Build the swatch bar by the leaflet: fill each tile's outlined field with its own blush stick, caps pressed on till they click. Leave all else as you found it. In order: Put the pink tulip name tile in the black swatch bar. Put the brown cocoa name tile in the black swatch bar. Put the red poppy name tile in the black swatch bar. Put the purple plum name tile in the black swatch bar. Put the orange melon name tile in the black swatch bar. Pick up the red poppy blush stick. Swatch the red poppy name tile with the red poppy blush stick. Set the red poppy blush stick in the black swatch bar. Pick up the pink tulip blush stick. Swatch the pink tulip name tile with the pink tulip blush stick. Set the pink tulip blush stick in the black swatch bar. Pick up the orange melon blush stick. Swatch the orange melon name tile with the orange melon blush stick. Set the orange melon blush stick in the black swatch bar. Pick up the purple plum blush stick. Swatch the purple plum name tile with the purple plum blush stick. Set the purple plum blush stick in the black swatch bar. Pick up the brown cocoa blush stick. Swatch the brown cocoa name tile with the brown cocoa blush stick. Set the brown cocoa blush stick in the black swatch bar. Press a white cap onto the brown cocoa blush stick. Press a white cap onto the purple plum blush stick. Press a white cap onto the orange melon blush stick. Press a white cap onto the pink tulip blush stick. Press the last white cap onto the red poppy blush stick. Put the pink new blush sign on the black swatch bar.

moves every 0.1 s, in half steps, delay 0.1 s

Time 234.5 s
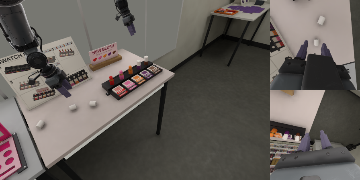C542 R495601523533594491529500596036e534495525 L408620378530595513532503405048e430503340

L474560481501480483500
L496580498501492494500
L511568502
L511544502498500501500
L506520501
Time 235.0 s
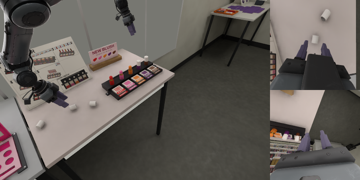C542 R495601523533594491529500596036e534495525 L405636375539590518544500410048e430518353

hold
hold
L508520502
L517540508
L521546510
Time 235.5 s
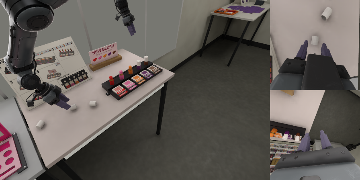C542 R495601523533594490529500596036e534495525 L406640376538591518544499410048e430521355

L517540508501500502500
L509524504
hold
L497500499500500500500
L499498498500500500460
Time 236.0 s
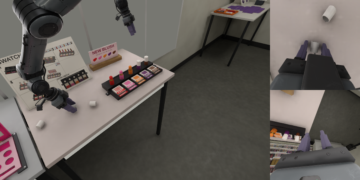C542 R495601523533594491529500596036e534495525 L409647377538591519544500410048e432525357

L500500500500500500460
L500500500500500500460e497494502
Le496494500
L500500500500500500465
hold
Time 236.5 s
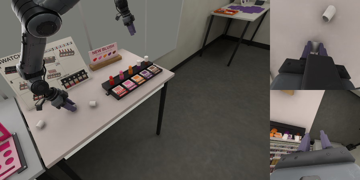C542 R495601523533594491529500596036e534495525 L409647377538591519544500410027e431524357

hold
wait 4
L501480502500502500500
L503456508499504503500
L505438530498514511500
L513428554497528518500
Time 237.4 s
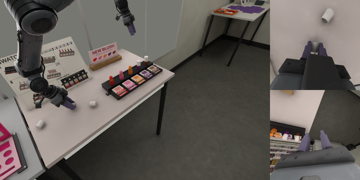C542 R495601523533594490529500596036e534495525 L410640379536592517541501409027e430515350

L520428575496538524500
L524434586497544528500
L529440593499548532500
L532444594500548533500
L538452592502552537500
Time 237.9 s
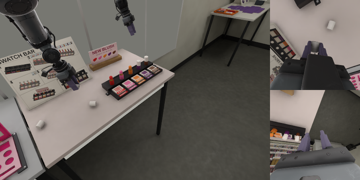C542 R495601523533594490529500596036e534495525 L416622401514599505501504400027e428505346

L547462591508554538500
L556474588514554536500
L563482583515554535500e497514514
L568492577520556535500e501516513
L572496575523556533500
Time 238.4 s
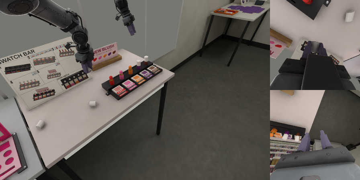C542 R495601523533594490529500596036e534495525 L431613425483597517449506414027e427508350

L574498564524552530500
L577500558524548527500
L580502551526546522500
L581504541528546518500e525546491
L588504537530546517500
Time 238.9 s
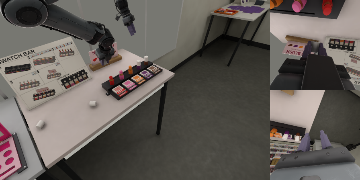C542 R495601523533594491529500596036e534495525 L454613442476584548414504450027e431518349

L602508530534548516500
L611510529537552514500
L610516524536550512500
L595522518530542509500
L559532510519526504500
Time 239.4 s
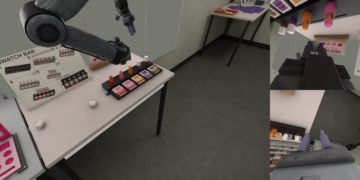C542 R495601523533594491529500596036e534495525 L483616449497562578400501495027e439533352

L521534503508510502500
L504520500
hold
L500502500
hold
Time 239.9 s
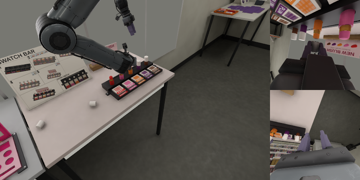C542 R495601523533594491529500596036e534495525 L488621450502557582400500503027e441536354

hold
hold
L500506500
L500516500
L501522502
L500520504
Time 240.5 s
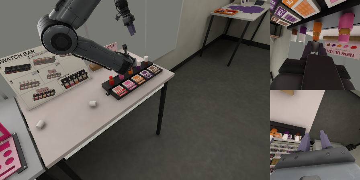C542 R495601523533594491529500596036e534495525 L488625450502557582400500502027e442538355

L500516504
L499512503
L500508500
L500504496
L499502491502502499500
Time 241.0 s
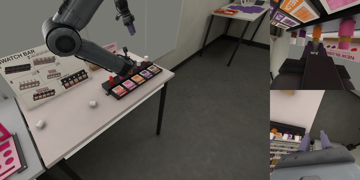C542 R495601523533594491529500596036e534495525 L488627450502557582400500503027e443539356

L500502493512502500500
L501504497519500500500
L503504501522500500500e519520507
L500504500521500499500
hold
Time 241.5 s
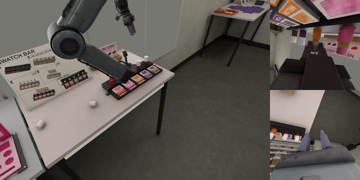C542 R495601523533594491529500596036e534495525 L488628450503543590400500503027e447543356

L500502500503498501500
hold
hold
L500502500
L500504500500500500510
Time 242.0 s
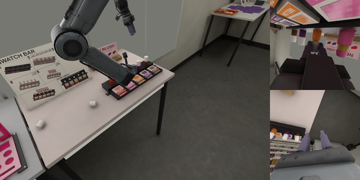C542 R495601523533594491529500596036e534495525 L488629450502542591400500503027e447544356

L500504500500500500505
hold
hold
hold
hold
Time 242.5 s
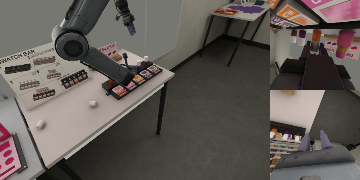C542 R495601523533594491529500596036e534495525 L488629450502542591400500503032e448544357

L500500500500500500468
hold
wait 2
L500502500
L501508502
L499516503497500499500
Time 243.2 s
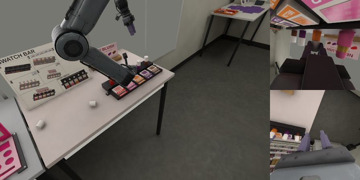C542 R495601523533594490529500596036e534495525 L488629450502542591400500503027e448544357

hold
hold
L500508500
L501500497498500501500
L501494497
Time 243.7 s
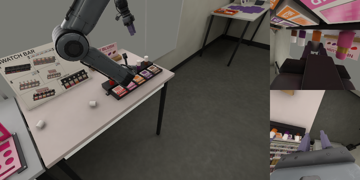C542 R495601523533594491529500596036e534495525 L488630450502542591400500503027e448544357

L500488500
L500490500
L500496500
hold
hold
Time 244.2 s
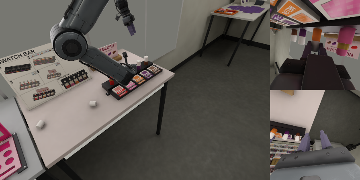C542 R495601523533594491529500596036e534495525 L488628450502542591400500503027e447543356

L500508500
L500514500
hold
L500502500
hold
